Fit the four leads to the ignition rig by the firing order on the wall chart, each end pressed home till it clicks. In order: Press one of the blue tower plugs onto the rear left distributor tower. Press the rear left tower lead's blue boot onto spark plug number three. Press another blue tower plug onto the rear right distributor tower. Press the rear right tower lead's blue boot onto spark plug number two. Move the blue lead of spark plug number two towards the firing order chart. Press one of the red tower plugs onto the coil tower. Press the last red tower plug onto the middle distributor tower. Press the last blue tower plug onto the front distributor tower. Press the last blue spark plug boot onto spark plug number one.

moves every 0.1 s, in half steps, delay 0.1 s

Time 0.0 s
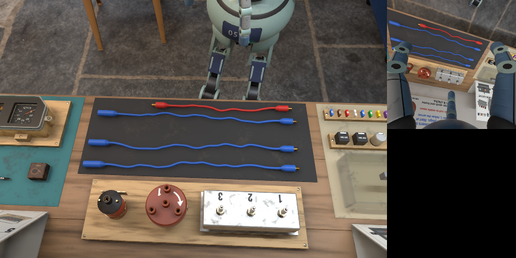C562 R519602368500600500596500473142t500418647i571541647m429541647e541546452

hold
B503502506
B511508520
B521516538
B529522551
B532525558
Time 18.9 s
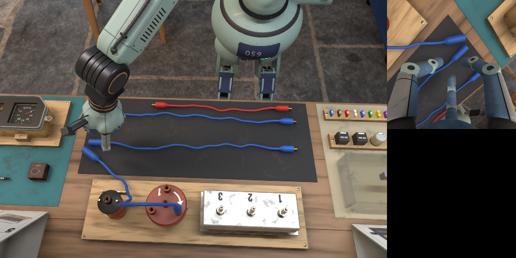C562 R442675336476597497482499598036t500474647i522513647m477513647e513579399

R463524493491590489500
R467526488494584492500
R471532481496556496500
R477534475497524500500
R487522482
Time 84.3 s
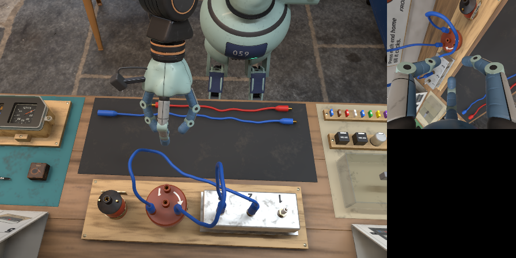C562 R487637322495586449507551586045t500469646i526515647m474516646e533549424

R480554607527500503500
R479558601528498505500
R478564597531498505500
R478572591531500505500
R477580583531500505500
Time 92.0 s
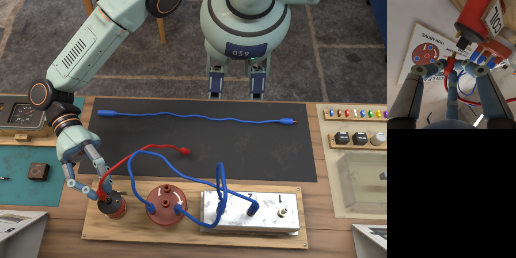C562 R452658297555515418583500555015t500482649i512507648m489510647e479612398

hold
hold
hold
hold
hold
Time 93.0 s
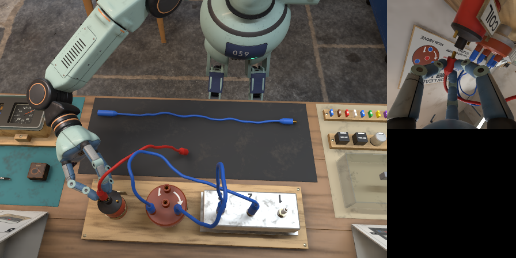C562 R452658297555517419583493555015t500482649i513507648m489510647e479612398

R500502500514500491500
R500504500508500494500
R501508499
R500510500
R500512500499498501500
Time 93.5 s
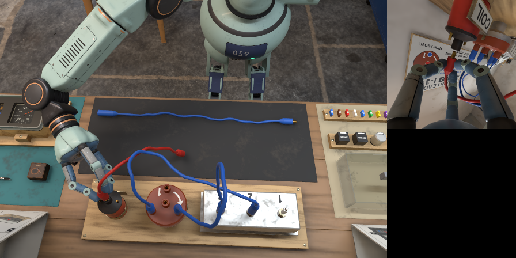C562 R452660296556522420583483554015t500482649i513507648m489510647e479613398

R500512500497498503500
R500512500497498506500
R501514499496498507500
R501516499496498507500
R500518500497498506500
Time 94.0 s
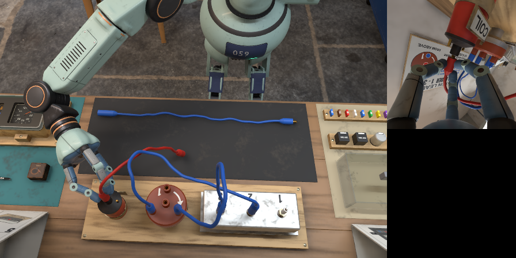C562 R452662296557522421582488556015t500483649i512507648m489510647e479616398

R500520497497500506500
R500522497499500504500
R500522497499498504500
R500522500
R501518499501500501500
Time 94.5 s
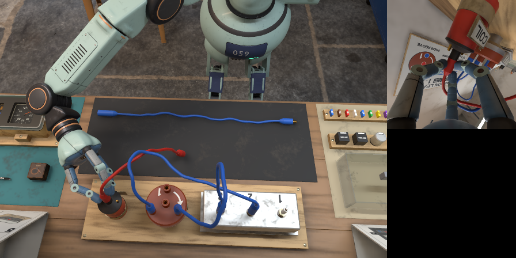C562 R452664296557522421582495557015t500483649i510508648m487509648e478617398

R501512499
R501508499
hold
hold
R503506500t500507498i500498499m502498499
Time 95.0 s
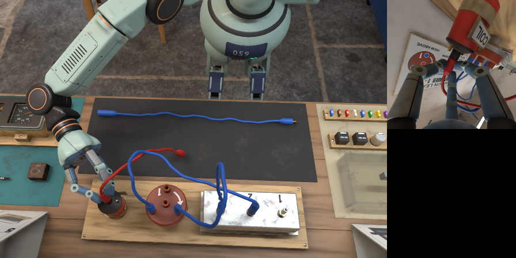C562 R452664296557522421582495557015t500483649i510508648m486509648e479617398

R502502504t500502500i500499500m501499500
R494496521t500499500i501501500m499500500
R486486544500500503500t500498499i503502500m497501500
R492480567501500520500t500495498i507504499m494503499
R505480576501500540500t500491498i512505499m491504499
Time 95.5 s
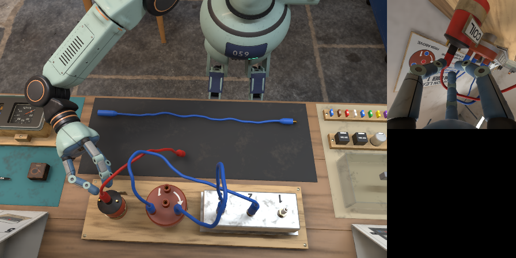C562 R450662303556524420582497557019t500480649i512509647m485510648e478612400

R521486566501496561500t500494498m493503499
R529494549500488574500t500498499i506502500m496502500
R532498539501478581500
R532502533501472581500
R531502529501468581500
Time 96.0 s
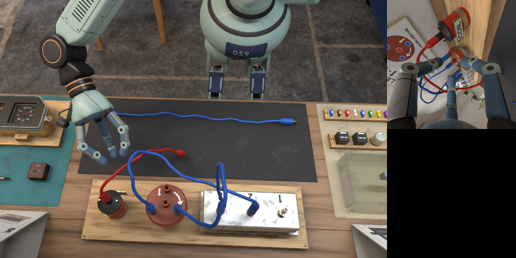C562 R455660318539552424562546564036t500474647i522513647m477513647e489582407

R529502527503464576500m500499500
R532504524503458576500
R530506523504454575500
R530506520505450573500
R530506520508448570500
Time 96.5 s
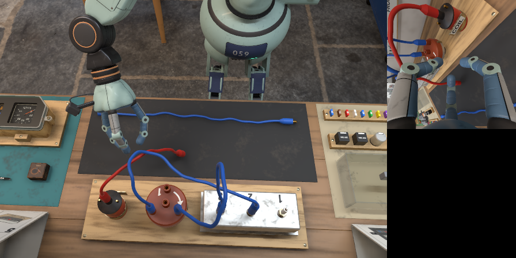C562 R463662325519574435491567574036t500474647i522513647m477513647e504567411

R532508519508446568500
R530508517509444566500
R529508516511442565500
R530510515511440565500
R532510516512438563500
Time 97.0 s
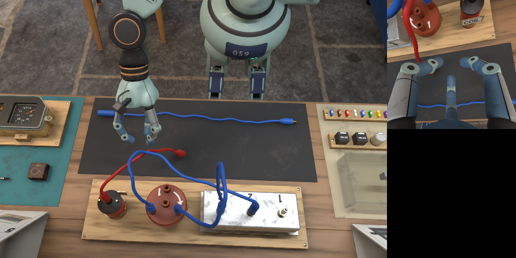C562 R470665330500584446421533551036t500474647i522513647m477512647e517558414

R532510516516436562500
R530510515518434560500
R529512513519434559500
R529512513519434559500
R532514513519434559500
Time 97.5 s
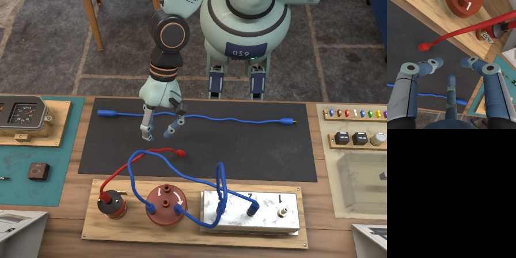C562 R478667335481585452403475493036t500474647i522513647m477512647e526554417

R539518514518440557500
R546524518516446559500
R542522517518442557500
R533518512523436557500
R526516508526434557500
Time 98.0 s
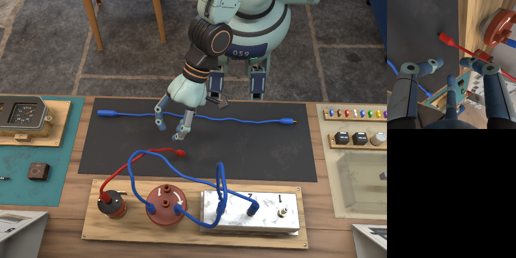C562 R488672339464578449450437440036t500474647i522513647m477512647e533552418

R524516506525434556500
R526518505525434556500
R524518503526434557500
R523520502526434560500
R520520499525436559500
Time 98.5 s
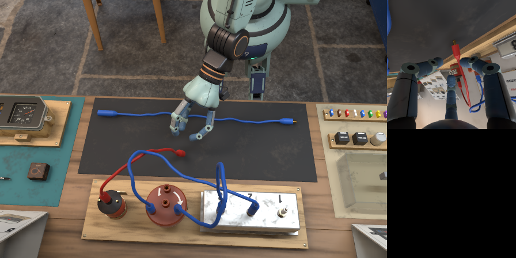C562 R495676340458568440531449420036t500474647i522513647m477512647e535554414

R517522497525438559500
R514522491522440559500
R507524484516456545500
R499522480509476525500
R498514487505488513500
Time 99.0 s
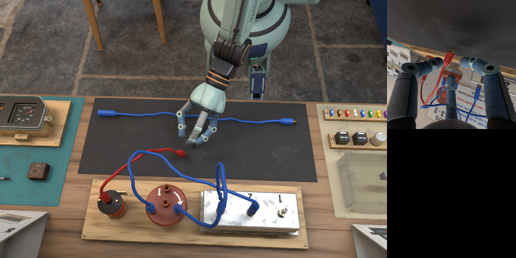C562 R498682337459560431582491443036t500474647i522513647m477512647e534560405

hold
hold
hold
Rt500492500i492495500m509496500
Ri493496501m508496501
Ri493496501m508496500
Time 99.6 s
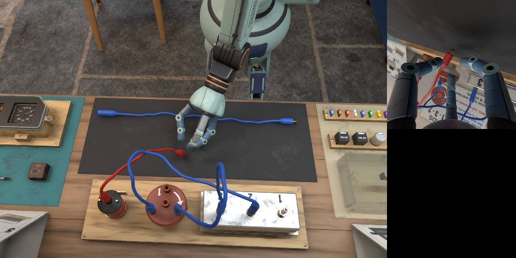C562 R498683336459559430584495446035t500472647i521512647m479512647e533562403

Ri493495500m507496499
Ri494496499
hold
hold
hold
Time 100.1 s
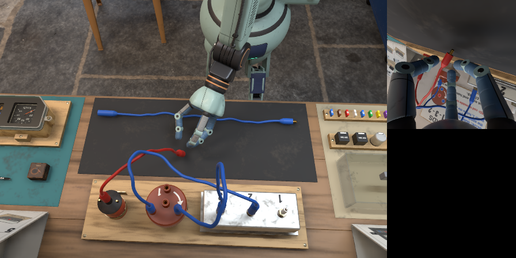C562 R498683336459559430584495446023t500466647i511506647m489506647e533562403

hold
R496500493503506497500
R495500487507512496500
R497498483508514494500
R497500483508512494500
R491510481
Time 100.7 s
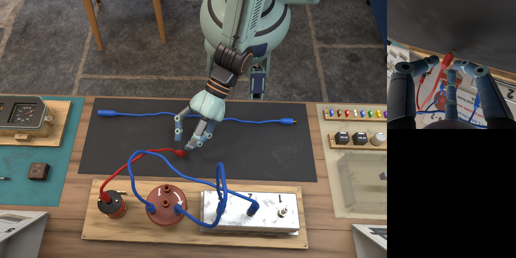C562 R497683333456564437579494439023t500466647i510506647m490506647e534561403

R487518479501502499500
R488518483
R493510490
R497504497
hold
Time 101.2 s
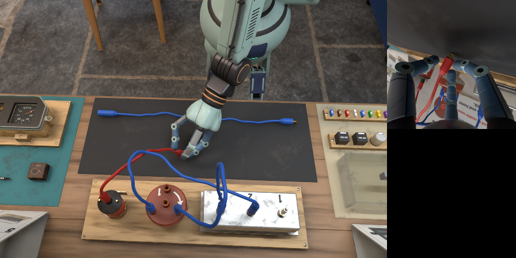C562 R495687330455565439578495437023t500466647i510506647m490506647e533564399

hold
Rt500511502
Rt500508504
Rt500510502
Rt500515499
Rt500517497
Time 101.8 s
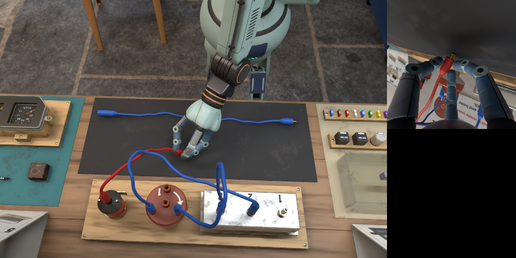C562 R495687330455565439578494437017t500475650i510506647m490506647e533565399

Rt500518495
Rt500522492i500495499m501494499
Rt500524489i499491498m501489498
Rt500526486i499486496m502484496
Rt500527484i497484494m505482493
